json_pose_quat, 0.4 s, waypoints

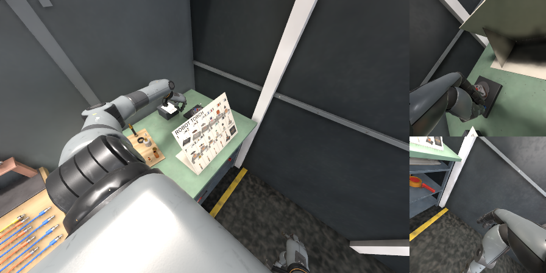R 292 -197 835, 1 1 -100, 100 0 1, 96, tips 17 -13 122, 29 106 123, 6 107 125, -18 107 121. L 543 621 953, 7 15 -99, -92 40 -1, 0, tips 17 -37 124, 24 -51 125, 6 -56 125, -13 -41 61. Base. Head 40 52. Camera 106 49 1544, 48 40 -78, 64 -77 0
{"right": {"position": [0.292, -0.197, 0.835], "rotation": [0.001, 0.707, 0.707, 0.006], "gripper": 0.096, "thumb": [0.017, -0.013, 0.122], "index": [0.029, 0.106, 0.123], "middle": [0.006, 0.107, 0.125], "ring": [-0.018, 0.107, 0.121]}, "left": {"position": [0.543, 0.621, 0.953], "rotation": [0.072, -0.548, 0.832, 0.043], "gripper": 0.000, "thumb": [0.017, -0.037, 0.124], "index": [0.024, -0.051, 0.125], "middle": [0.006, -0.056, 0.125], "ring": [-0.013, -0.041, 0.061]}, "base": [0.000, 0.000, 0.000], "head": [0.699, 0.900]}

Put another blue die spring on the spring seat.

{"right": {"position": [0.294, -0.197, 0.834], "rotation": [0.000, 0.707, 0.707, 0.005], "index": [0.029, 0.106, 0.124]}, "left": {"position": [0.545, 0.621, 0.951], "rotation": [0.071, -0.548, 0.832, 0.044], "thumb": [0.017, -0.042, 0.123], "index": [0.024, -0.049, 0.123], "middle": [0.006, -0.051, 0.123]}, "base": [0.106, 0.000, 0.001], "head": [0.697, 0.900]}
